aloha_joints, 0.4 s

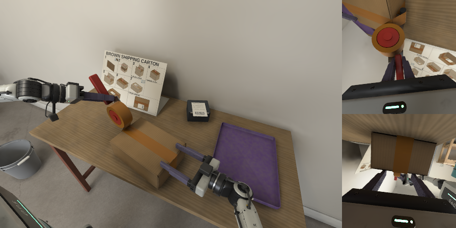R joints 71 59 -88 83 -4 61 74, 507 -135 117, 8 99 -6, -100 8 0, 90. L joints 111 73 -100 127 64 -42 84, 549 204 220, 80 -39 -46, 7 82 -57, 23. Torso joints 229. Base. Camera 201 -299 642, 65 37 -67, 51 -86 3
[1.941, 1.281, -1.740, 2.216, 1.109, -0.732, 1.461, 0.18, 1.233, 1.025, -1.533, 1.444, -0.064, 1.061, 1.296, 0.70, 0.229, 0.000, 0.000, 0.000]

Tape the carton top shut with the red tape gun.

[2.027, 1.222, -1.645, 2.160, 1.273, -0.881, 1.335, 0.01, 1.232, 1.024, -1.550, 1.435, -0.096, 1.053, 1.293, 0.70, 0.229, 0.000, 0.000, 0.000]
